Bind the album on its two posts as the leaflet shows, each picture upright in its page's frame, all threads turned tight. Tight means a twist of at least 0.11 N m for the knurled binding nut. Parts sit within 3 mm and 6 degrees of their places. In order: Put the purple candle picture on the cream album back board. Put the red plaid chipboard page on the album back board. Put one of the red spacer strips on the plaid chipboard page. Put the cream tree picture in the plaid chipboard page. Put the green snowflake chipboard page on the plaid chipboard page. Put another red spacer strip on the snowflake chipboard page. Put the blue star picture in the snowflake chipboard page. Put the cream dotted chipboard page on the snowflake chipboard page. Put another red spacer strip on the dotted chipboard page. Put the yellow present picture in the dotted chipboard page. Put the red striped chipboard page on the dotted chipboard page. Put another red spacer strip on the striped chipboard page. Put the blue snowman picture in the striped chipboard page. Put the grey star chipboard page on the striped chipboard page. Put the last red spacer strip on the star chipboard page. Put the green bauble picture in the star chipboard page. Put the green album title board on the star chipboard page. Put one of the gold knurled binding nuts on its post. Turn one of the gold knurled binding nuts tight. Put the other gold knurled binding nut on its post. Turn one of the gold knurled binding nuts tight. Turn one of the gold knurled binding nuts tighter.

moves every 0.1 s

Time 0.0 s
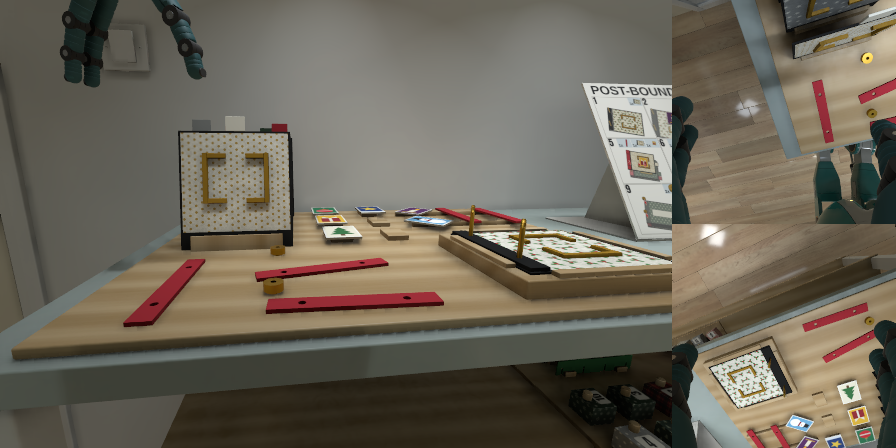C512 R528469289500600500402500520126t500425646i512574647m488574647e598425266 L443480345500600499598500480126t500575645i512426647m488426647e395434290 E512512

hold
R500497500e500502503 L500497500
R500491499e500505509 L500490499e498502503
R500484499501500500500e499502511 L500483499501500500500e497501505
R499478499e497495508 L499477500e498493503
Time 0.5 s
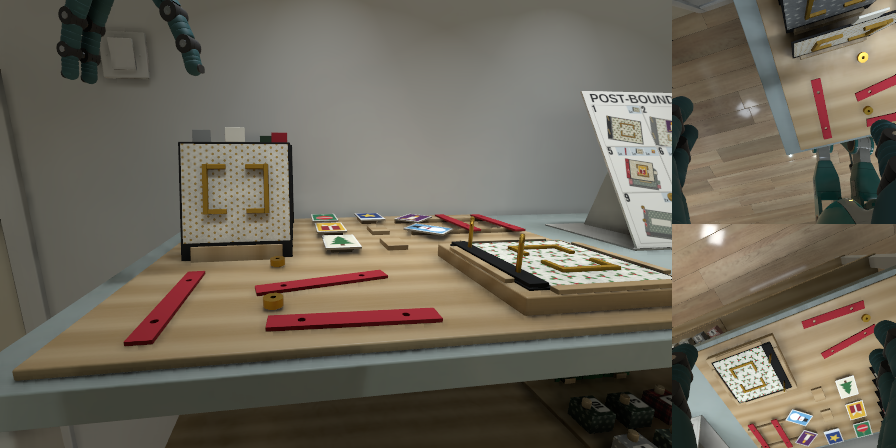C512 R528460291500600501402500520126t500425646i512574647m488574647e598423271 L443471348500600500598500480126t500575645i512426647m488426647e394431294 E512512

R499472499e495490506 L500471499501500500500e501487502
R500471499501500500500e495487503 L500470499e502485501
R500474499e496485500 L500472499e502483500
R500477499e496483497 L500476499500500500500e502481498
R500477499500500499500e496482496 L500477499e502480497
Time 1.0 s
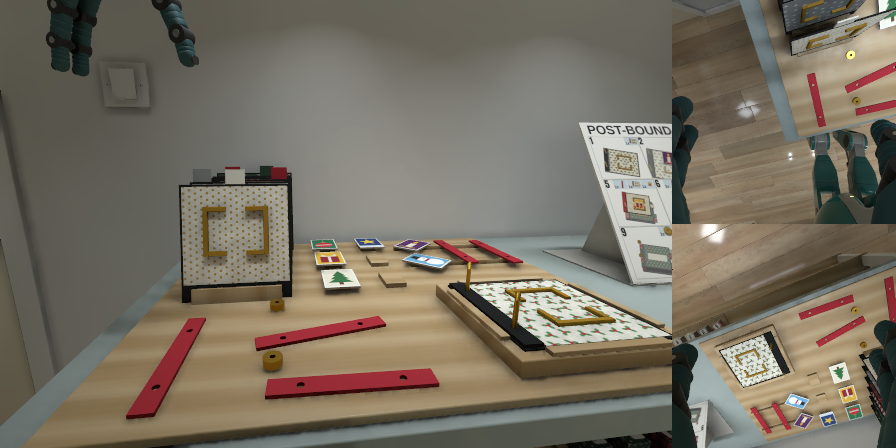C512 R527462285500600502402500519126t500425646i512574647m488574647e595432267 L442472341500600501598500481126t500575645i512426647m488426647e395438287 E512512

R500478499e496482494 L500478500501500500500e503480496
R499479499e496482492 L500478500e504480495
R500480500e496484491 L500480500e506481495
R501482501e496487490 L500483500499500500500e508482495
R501489502499500500500e495492490 L501491502e510487495
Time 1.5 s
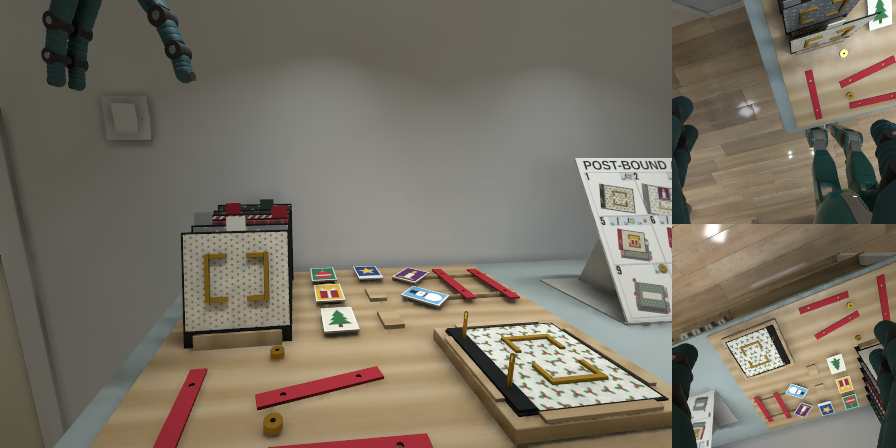C512 R527468288501600502402500519126t500425646i512574647m488574647e592439266 L441478344500600501598500481126t500575645i512426647m488426647e397444288 E512512

R501497504498500500500e495500493 L501500503498500500500e510495497
R501503504498500501500e497506499 L500505503498500500500e507502501
Re500508503 L500507502
hold
R499495499
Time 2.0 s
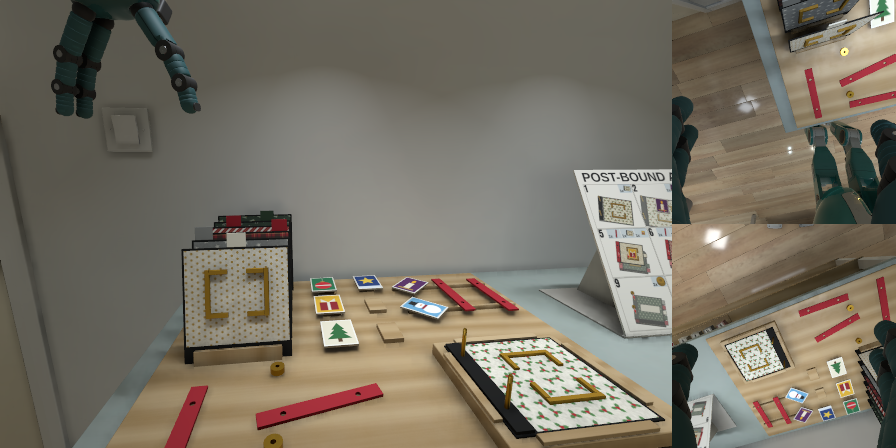C512 R526475286500600499402500520126t500425646i512574647m488574647e590447261 L441486343500600499598500480126t500575645i512426647m488426647e399451287 E512512

hold
E496505
E483524
E465548
L500499500 E455562
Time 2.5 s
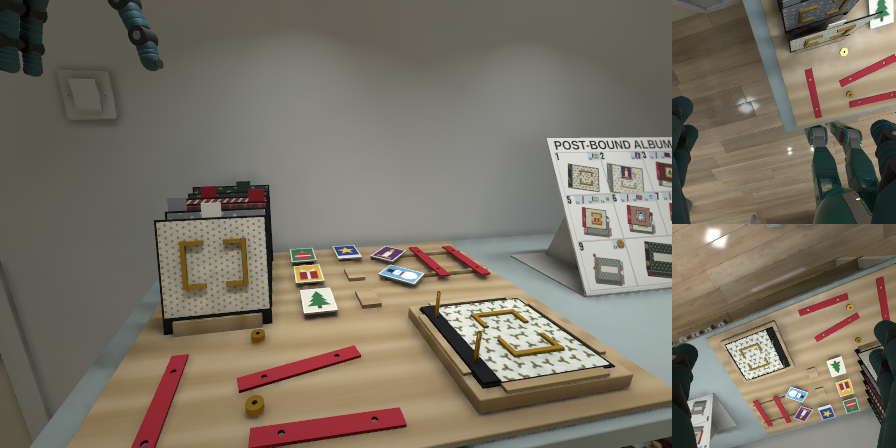C517 R524472288500600499401500514126t500425646i512574647m488574647e589445267 L436484339500600499599500486126t500575645i512426647m488426647e397448280 E507519

E459556
hold
hold
hold
hold
hold
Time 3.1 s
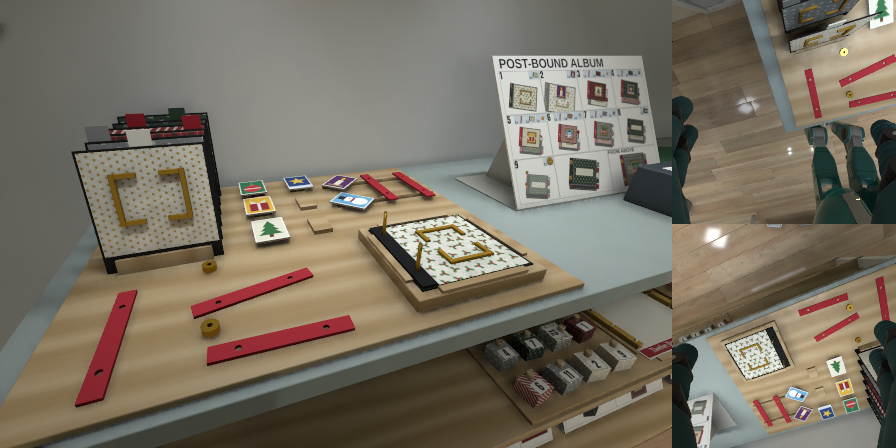C528 R513469290500600499400500499126t500425646i512574647m488574647e581441280 L418480328500600499600500501126t500575645i512426647m488426647e389445264 E500528

hold
hold
B502499502
B511497509
B523493520
B536490530
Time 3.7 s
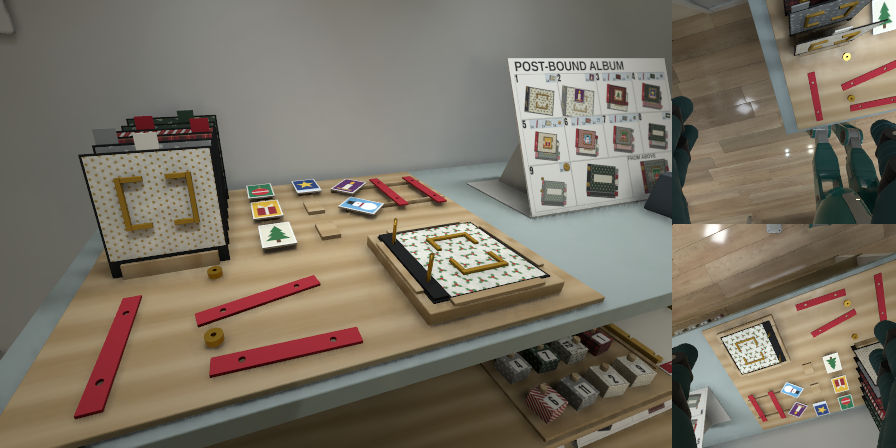C528 R514469294500600500400500500126t500425646i512574647m488574647e582442280 L420480332500600500600500500126t500575645i512426647m488426647e390445269 E500528

B547487539
B555485545
B559485549
B560485550
B558485549
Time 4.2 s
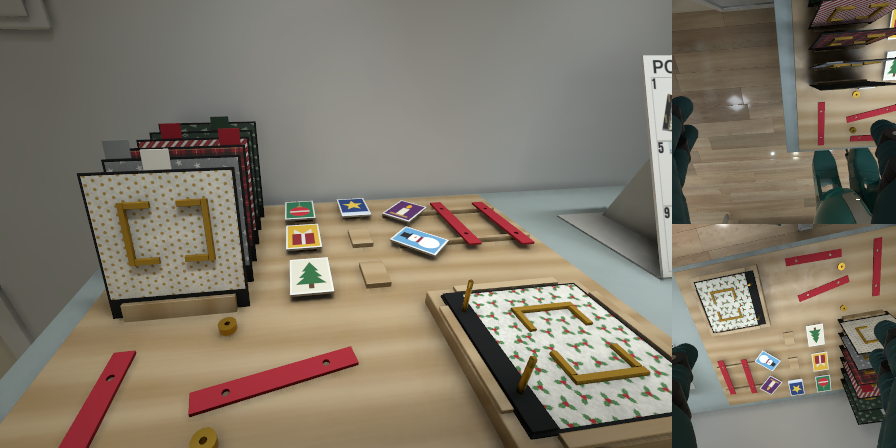C528 R514465299500600499400500496126t500425646i512574647m488574647e582437285 L419476333500600500600500504126t500575645i512426647m488426647e391441267 E500528

B553486545
B545488538
B535490530
B523493520
B510497509
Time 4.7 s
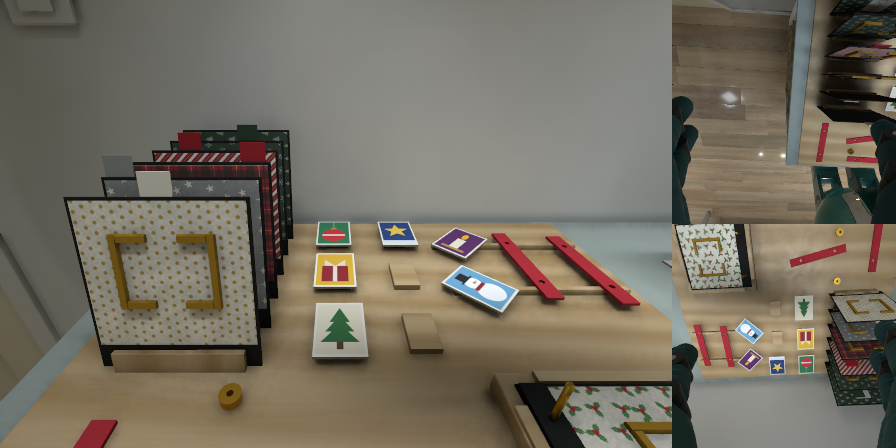C528 R514467292500600499400500500126t500425646i512574647m488574647e581439279 L419478330500600499600500500126t500575645i512426647m488426647e389442265 E500528

hold
hold
hold
hold
hold
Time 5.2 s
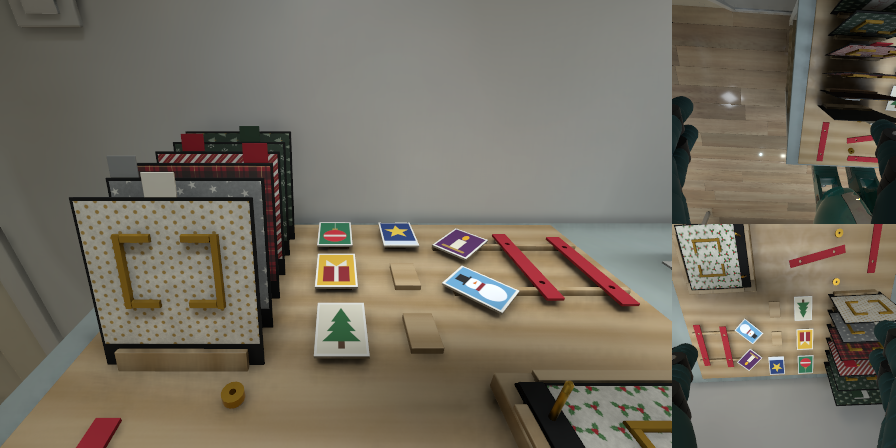C528 R513467292500600499400500499126t500425646i512574647m488574647e580439281 L418478329500600499600500501126t500575645i512426647m488426647e389443264 E500528

hold
hold
hold
hold
hold
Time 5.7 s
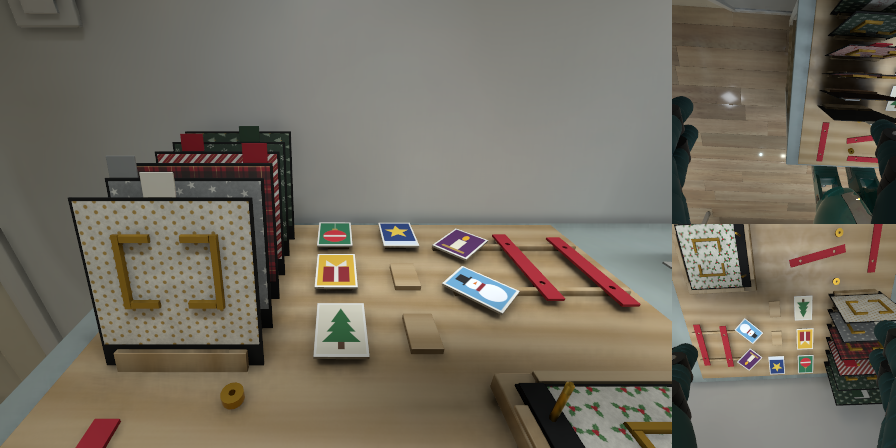C528 R513467291500600500400500499126t500425646i512574647m488574647e580439281 L418478329500600499600500501126t500575645i512426647m488426647e389443264 E500528

E486509
E460525
E433543
E420551
E429545
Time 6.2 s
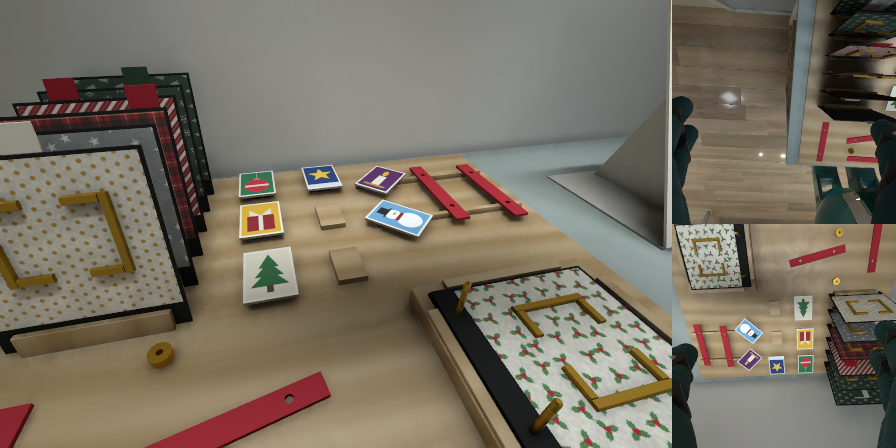C536 R498466292500600500403500477126t500425646i512574647m488574647e566439296 L397478308501600499597500523126t500575645i512426647m488426647e382443238 E484538

E455529
hold
hold
hold
hold
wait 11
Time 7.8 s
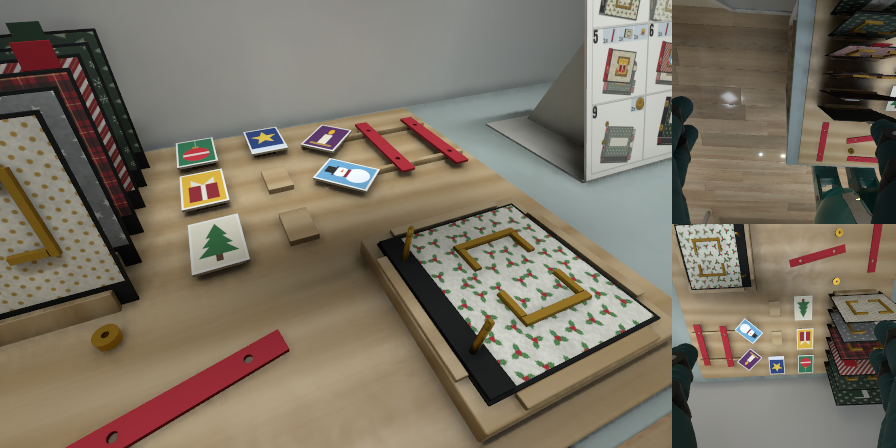C542 R490463295500600500408500462126t500425646i512574647m488574647e556435310 L388474294501600500592500538126t500575645i512426647m488426647e384439223 E478542

R500490501500502500500t500506500i500494500m500494500e502489496 L501500496500497500500
R500484503500504500500t500512500i500488500m500488500e505479492 L502500492500494500500e497495491
R501495513500507500500t500511500i500489500m500489500e511481493 L503499489500491500500e497492487
R503514526500510500500t500509499i500490499m500490499e515490497 L504500488500490500500e496494487
R504529533500511500500t500507500i500489500m500489500e516501501 L505501486500488500500
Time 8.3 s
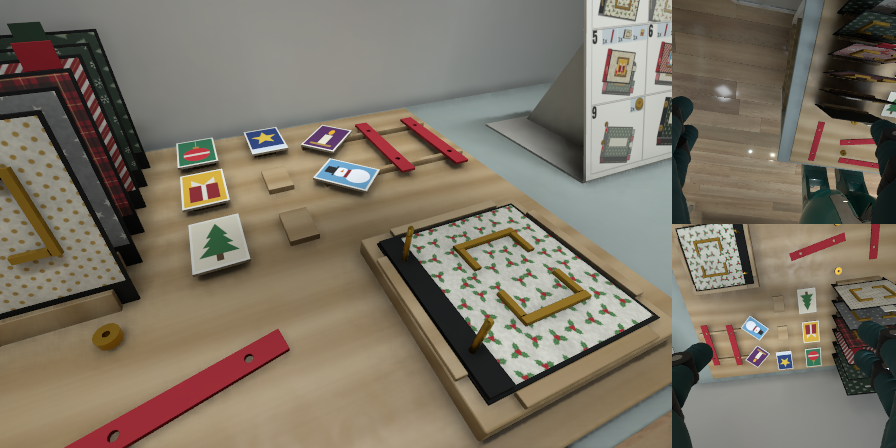C542 R490462301501600499404500472105t500438646i512560647m488560647e560428307 L389474290500600500587500549126t500575645i512426647m488426647e383436219 E478542

R504538534500511500500t500506500i500489500m500489500e513513505 L505500484500486500500
R503542533501510500500t500506500i500488500m500488500e510520507 L505499479500483500500
R503544532501510500500t500507500i500489497m500489497e508522508 L507501476500481499500
R504543532501510501500t500507499i500489492m500489492 L507501473500479499500
R504542533500510501500t500508500i500488487m500488487 L508500471500477500500
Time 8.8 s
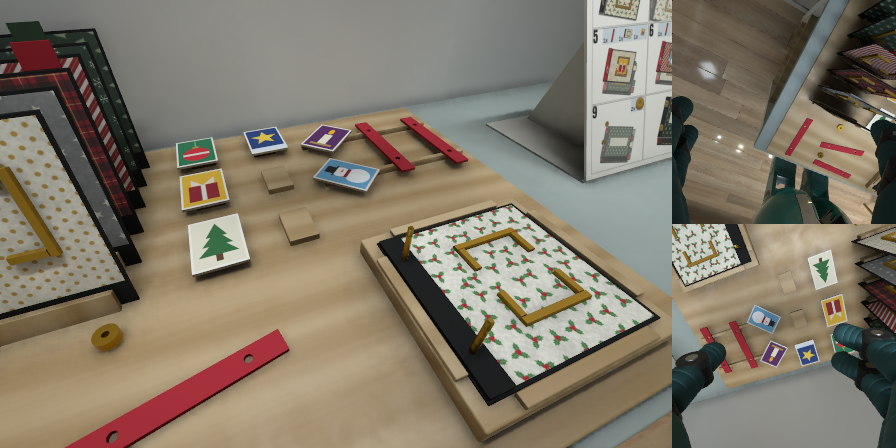C542 R492484319500600500400500491076t500448646i512542644m488542644e565438311 L392474278500600500566500575126t500575645i512426647m488426647e379435207 E478542

R503542533500510500500t500509497i500495493m500495493 L509499469500474500500
R503543532501510500500t500509494i500496494m500496494 L510500468499473499500
R503543532501510500500t500509490 L509500467499473499500
R503542533501510500500t500505493 L509499467500473500500
R503543533501510500500t500504494i500500499m500500499 L509500468500474500500
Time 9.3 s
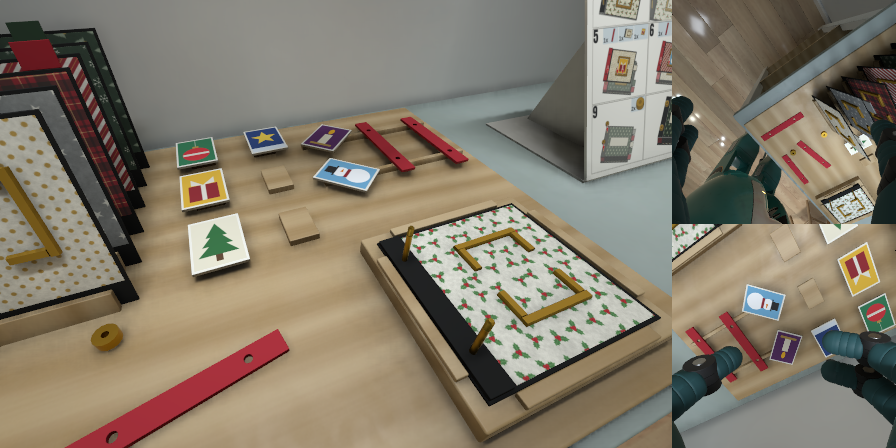C543 R495508333500600499401500511054t500462637i512533633m488533633e566452309 L398475258500600500523500597126t500575645i512426647m488426647e378435188 E478542

R504543532501510500500t500503496 L509500470499475499500
R503543531501510500500t500503501i500497499m500497499 L508500473499477499500
R503543531501509500500t500499502i500501500m500501500 L507500475500480500500
R503544530501509501500t500501499i500499500m500499500 L506500478500483500500
R503545528501509501500t500500496i500501500m500501500 L505500482500485499500
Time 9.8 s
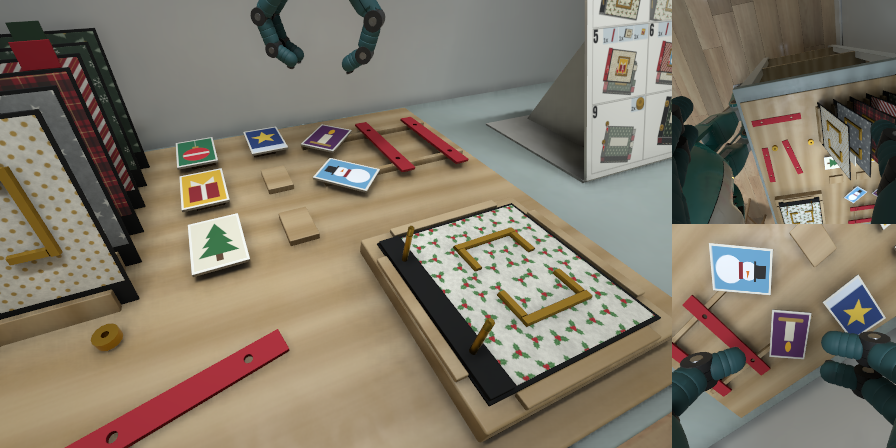C543 R497532350500600500404500529051t500465635i512533633m488533633e559466310 L403475243499600501483499598126t500575645i512426647m488426647e379435175 E478542

R502543523500508500500t500501497i500501500m500501500 L504500485499487499500
R502538517500506500500t500500499 L503500487499489500500
R501529511501504500500 L503500489500491500500
R500521505501503500500 L503500491500493500500
R500511501 L502500495500496500500
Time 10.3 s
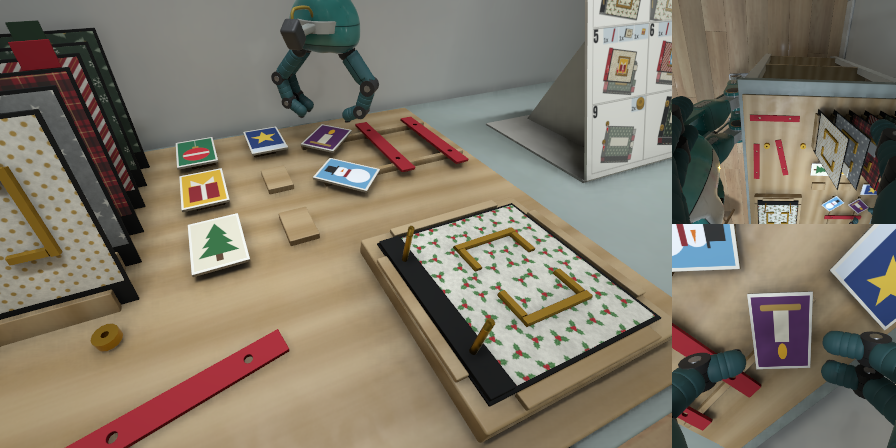C543 R497550358500600500408500539051t500465632i512534633m488534633e551477308 L405475236500600500464500593126t500575645i512426647m488426647e380435168 E478542

hold
L500500500
hold
R500501500
R500506499
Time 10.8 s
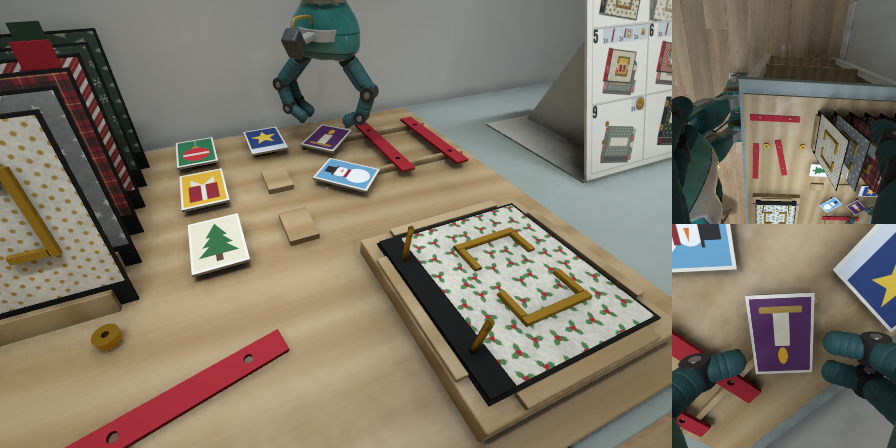C543 R497552358500600500408500540051t500465632i512534633m488534633e551478308 L405475236500600500462500593126t500575645i512426647m488426647e380436168 E478542

R500512497
R500512498500500501500
R500509499
R500507500
R500506500
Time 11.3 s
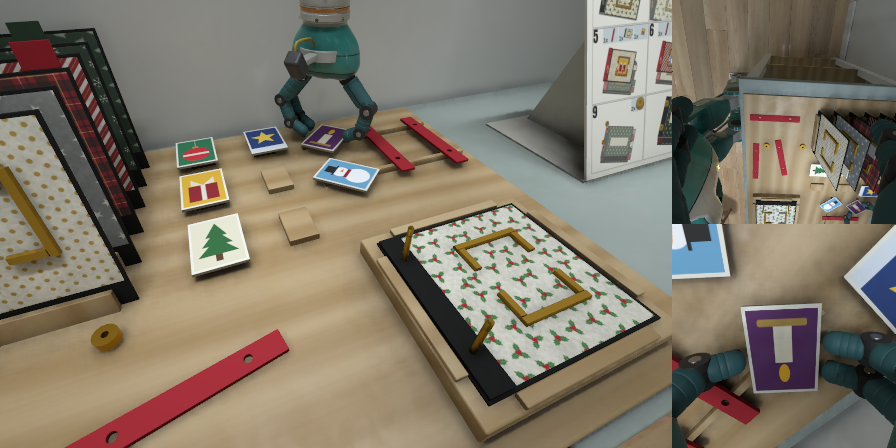C543 R497557358499600500408499540051t500465632i512534633m488534633e551481307 L405475236500600500462500593126t500575645i512426647m488426647e380436168 E478542

hold
R500501500
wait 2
Rt500505498i500495498m500495498
hold
Rt500504498
Rt500497500i500499499m500496499
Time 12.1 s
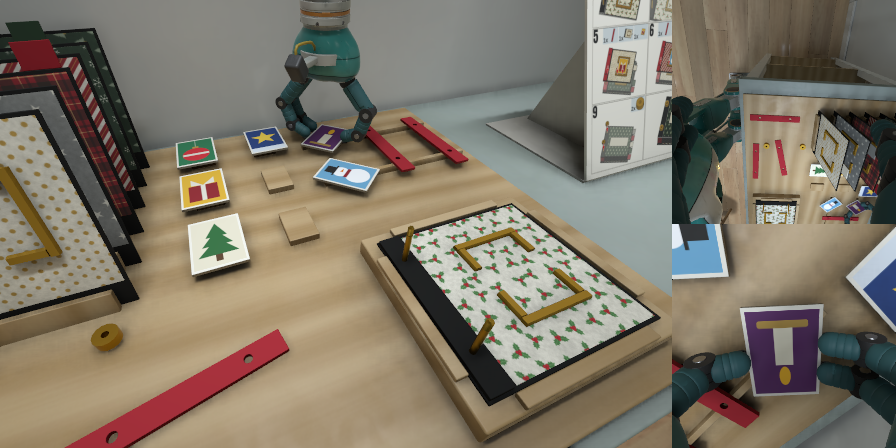C543 R497558358499600500408499540044t500469630i512530631m488530631e551481307 L405475236500600500463500593126t500575645i512426647m488426647e380436168 E478542

Rt500498501i500498499m500498499
Rt500502500i500497499m500497499
R500496500i500497499e499494501
R500488499500499500500t500503498i500497499m500497499
R501479498500497500500t500504498
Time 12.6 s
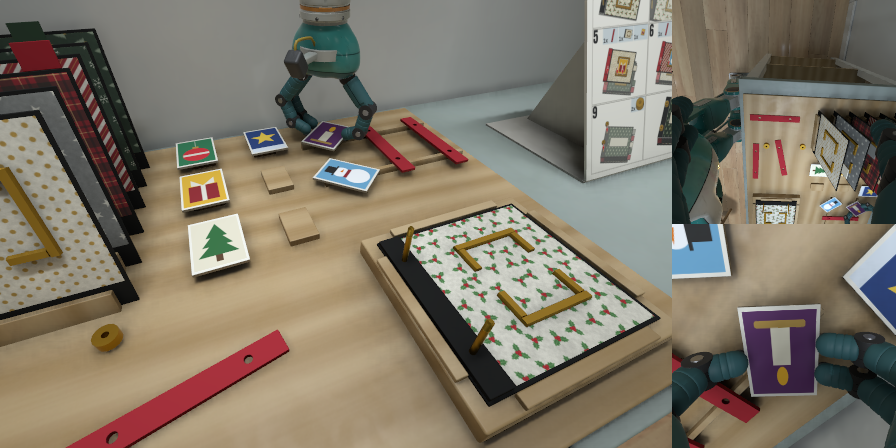C542 R495554361499600500408499538045t500467631i512529630m488528631e550478312 L404474239500600500462500592126t500575645i512426647m488426647e380434171 E478542

R504476494500496500500
R508475487500494500500
R515478478500491500500
R521485468499488500500
R525493460499487500500e545488499
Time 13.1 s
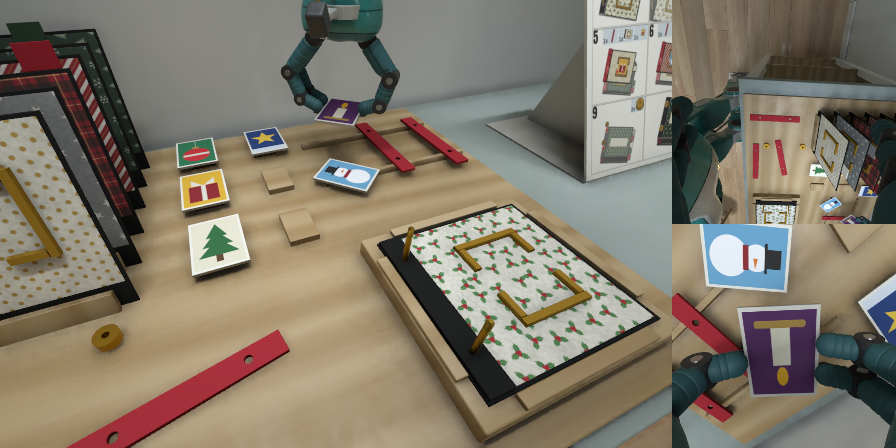C542 R502543352499600500403499524045t500467631i512529630m488528631e566471314 L404474239500600500462500592126t500575645i512426647m488426647e380434171 E478542

R527498456500486500500e544489496
R528500455499486500500e542491493
R529500455499486499500
R528500455499486499500
R528500455499486500500
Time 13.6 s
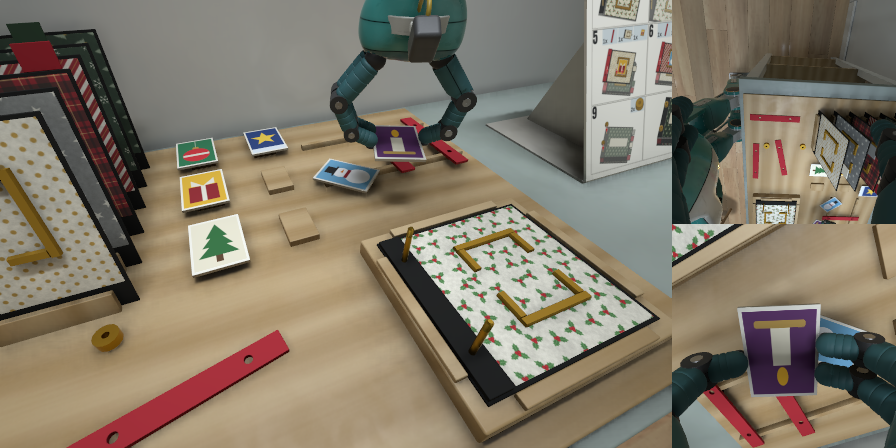C542 R517542328500600501400500498045t500467631i512529630m488528631e588465310 L404474239500600500462500592126t500575645i512426647m488426647e380435171 E478542

R528500455499486500500
R528501455499486500500
R528502456499486500500
R526504458500486500500e523493487
R523507463500487499500
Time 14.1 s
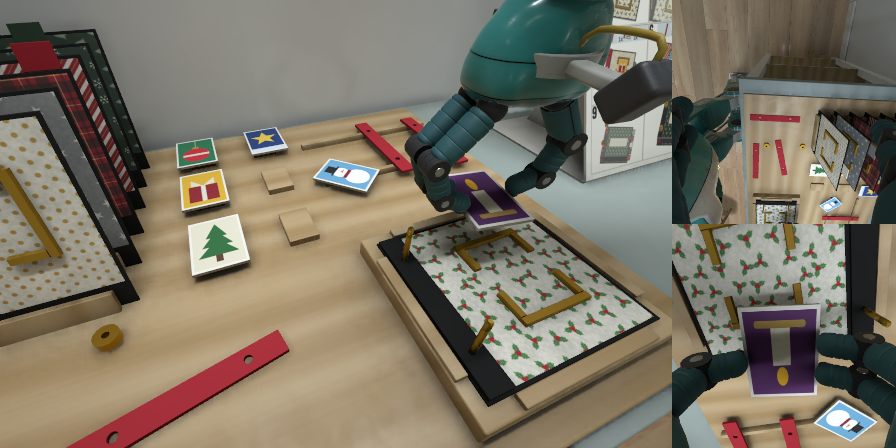C542 R533543304499600501404499472045t500467631i512529630m488528631e605462303 L404474239500600500462500592126t500575645i512426647m488426647e380435171 E478542

R518510472499490499500
R511512482499493500500
R505510491
R502505497
hold
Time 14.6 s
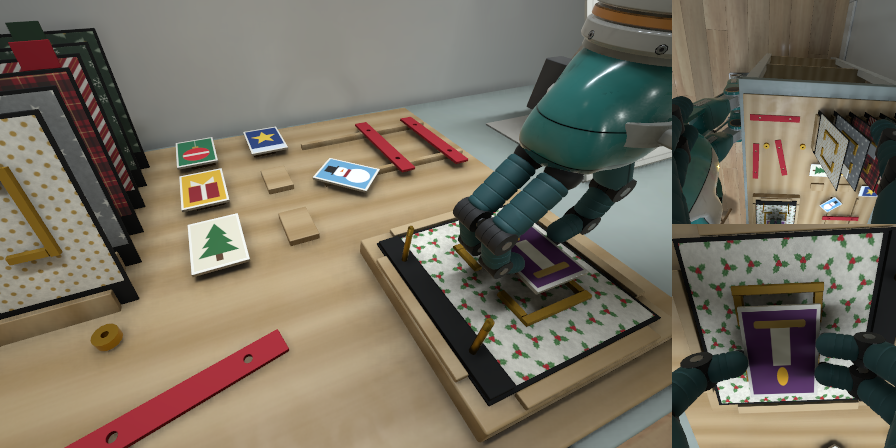C543 R540549291499600500407500463045t500467631i512529630m488528631e610464296 L405475236500600500462500593126t500575645i512426647m488426647e380436168 E478542

hold
R500505500499500499500
R501510499498500498500
R501511499499500498500
R501509500
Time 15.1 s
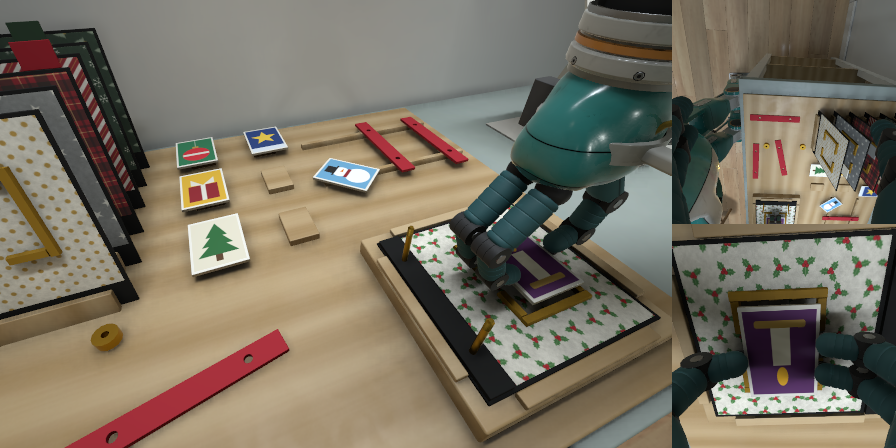C543 R540552290501600499407501463045t500467631i512529630m488528631e609467297 L405475236500600500463500593126t500575645i512426647m488426647e380436168 E478542

R501507500500500499500
R500506500
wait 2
R500500500
hold
Rt500503499
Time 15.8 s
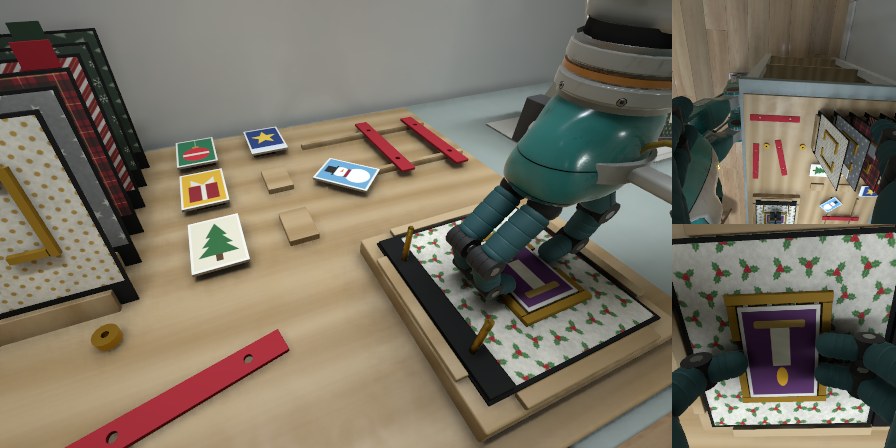C543 R540554290502600499407502463045t500467631i512528630m488528630e608468297 L405475236500600500463500593126t500575645i512426647m488426647e380436168 E478542

Rt500501500i500499500m500499500
R500498500t500499501i500501500m500501500
R500491500t500498503i500503500m500503500
R500484500t500497505i500504501m500504501
R500482500t500498502i500507505m500507505
R500485500i500505505
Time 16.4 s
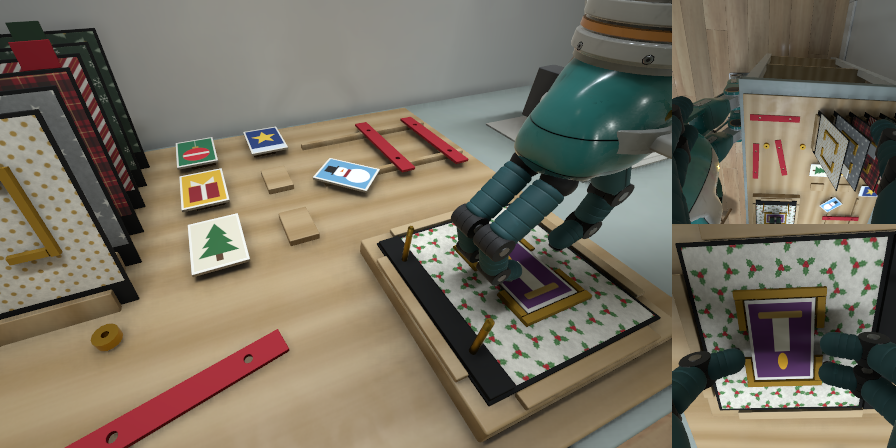C543 R540549290502600499407502463052t500464635i512533632m488532632e609465296 L405475236500600500463500593126t500575645i512426647m488426647e380436168 E478542

R500491500
hold
Ri500500501m500500501
hold
Rt500499501
Rt500494505i500505504m500505504
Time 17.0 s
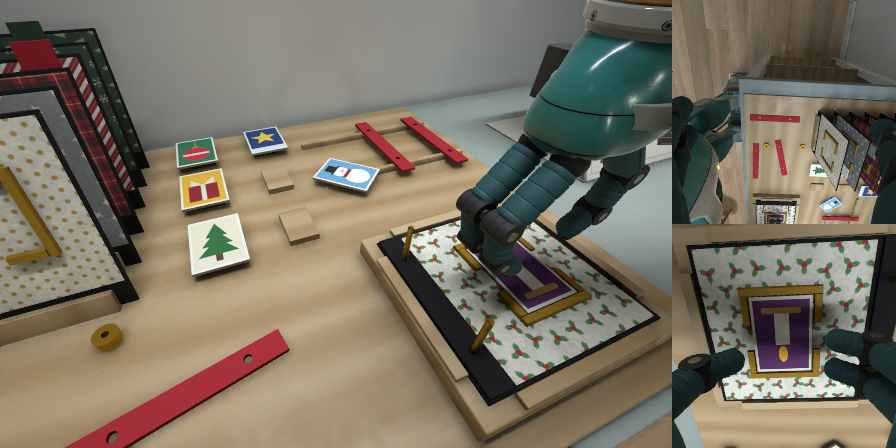C543 R540546290502600499407502463055t500464634i512536636m488536636e609464296 L405475236500600500462500593126t500575645i512426647m488426647e380436168 E478542

Rt500482511i500517510m500517510
Rt500472511i500528511m500528511
Rt500471506i500526507m500525507
Ri500520501m500520501
Rt500490499
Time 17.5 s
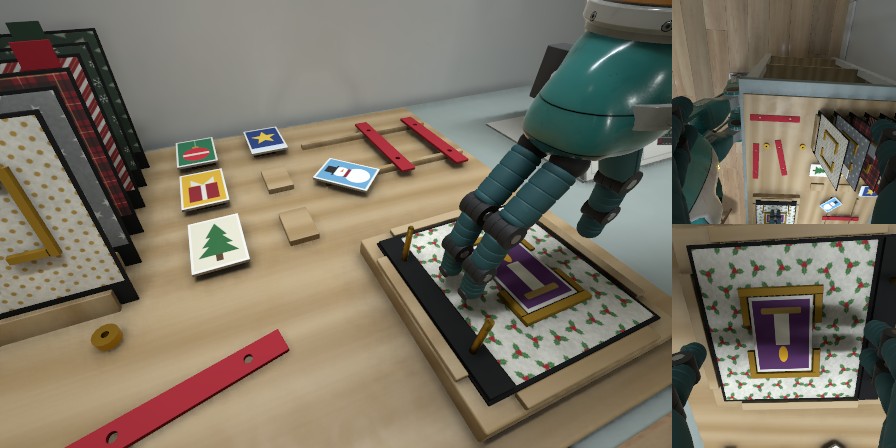C543 R540546290502600499407502463123t500429646i512569648m488569648e609464296 L405475236500600500463500593126t500575645i512426647m488426647e380436168 E478542

Rt500496499i500505499
hold
R500498500t500504500i500496500m500496500
R499490500500499501500t500512500i500488500m500488500
R498480501500496503500t500512500i500489500m500489500
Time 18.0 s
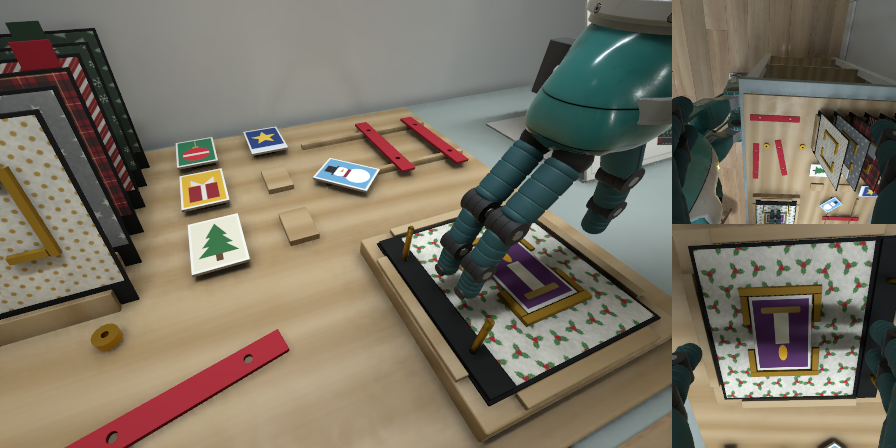C543 R540545290502600499408501462120t500431646i512568647m488568647e610463296 L405475236500600500463500593126t500575645i512426647m488426647e380436168 E478542

R492469504501492505500t500510499i500490499m500490499
R484463507502488508500t500507500i500489500m500489500
R473466511502484511500t500505500i500489500m500489500
R463474515502480512500t500505500i500488500m500488500e491491505
R457482517502479513500t500506500i500489500m500489500e484498510
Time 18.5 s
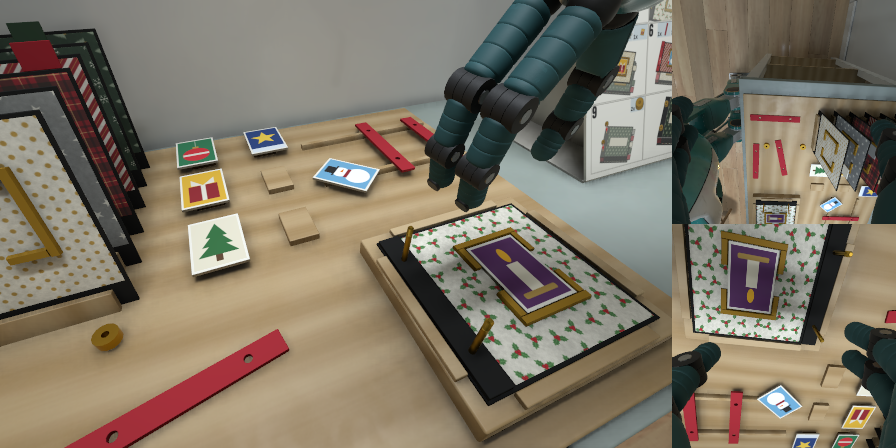C542 R527527299486599500422489439090t500444646i512550647m488550647e609454300 L404474239500600500462500592126t500575645i512426647m488426647e380434171 E478542

R454487518502479514500t500507500i500488500m500489500
R454490519502479514500t500508500i500488500m500488500
R454489519503479514500t500509500i500488500m500488500
R454489519503479514500t500509500i500488500m500488500
R453489519503479514500t500509500i500488500m500488500
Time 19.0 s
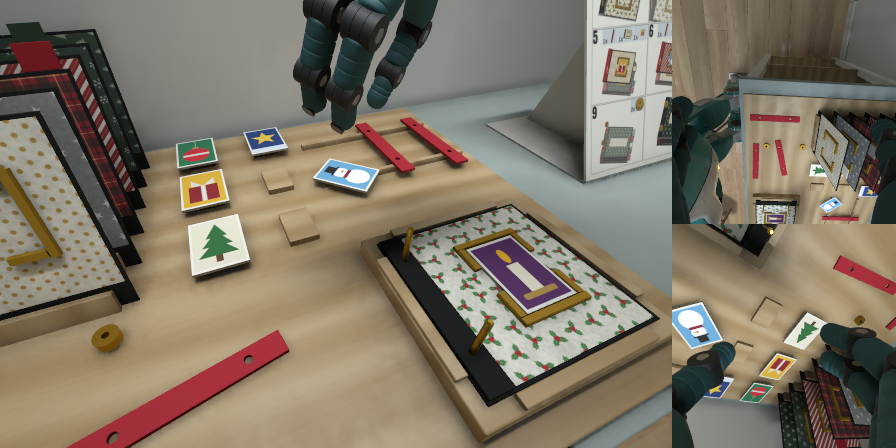C542 R501520309462592493456475413060t500456646i512533647m488533647e597459306 L404474239500600500462500592126t500575645i512426647m488426647e380434171 E478542

R453490519503479514500t500509500i500488500m500488500
R454490519503479513500t500512500i500487500m500487500
R454490519503479514500t500512500i500493500m500489500
R453491518503480514500t500513500i500494500m500494500e463517510
R452493517503480513500t500513500i500496500m500496500e458517508
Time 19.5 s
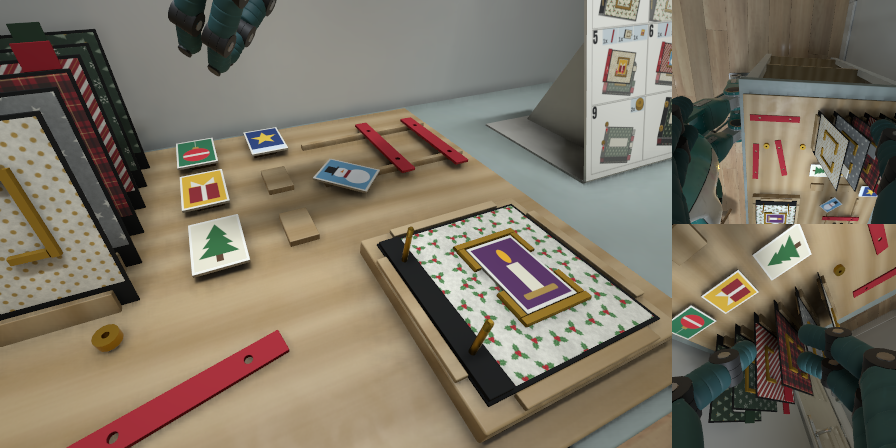C542 R475515318445581478500473404028t500472646i512518647m488517647e579468313 L404474239500600500462500592126t500575645i512426647m488426647e380435171 E478542

R452494515503480513500t500504499i500498499m500498499e453518505
R455498510503482512500t500504498i500495498m500496498
R461502506503486510500t500504500i500499500m500499500
R471505501502491507500t500503500i500499500m500499500
R481505498501495504500t500505499i500498499m500497499
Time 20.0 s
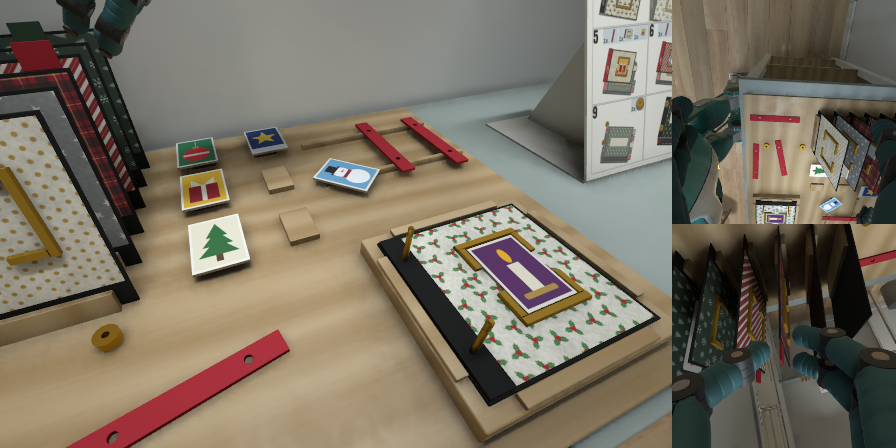C542 R452513322439570463533480408016t500481645i512514646m488514646e556476313 L404474239500600500462500592126t500575645i512426647m488426647e380434171 E478542

R491503498t500506498i500495499m500496499
Rt500500501i500501500m500501500
Rt500501500i500499500m500499500
Rt500499501i500503501m500504501
R499502500500499500500m500503501
